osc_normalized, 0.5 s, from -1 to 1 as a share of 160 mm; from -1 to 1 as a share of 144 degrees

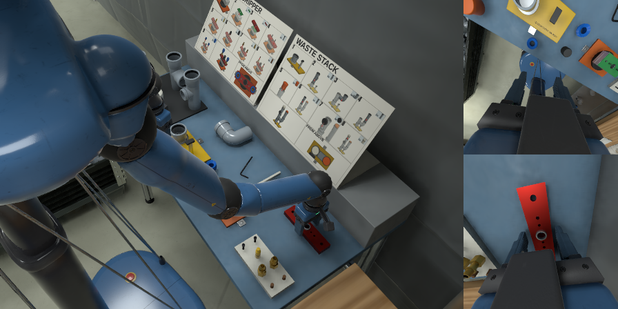R 525 -353 30, 0 0 -100, 98 -17 0, 58. L 337 132 201, 0 0 -100, 18 -98 0, 57. Base. Camera -120 -689 1204, 44 47 -77, 72 -69 0

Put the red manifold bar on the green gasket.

[0.003, 0.000, -0.081, 0.000, 0.000, 0.000, -0.23, 0.000, 0.000, 0.000, 0.000, 0.000, 0.000, -0.20, 0.000, 0.000, 0.000]
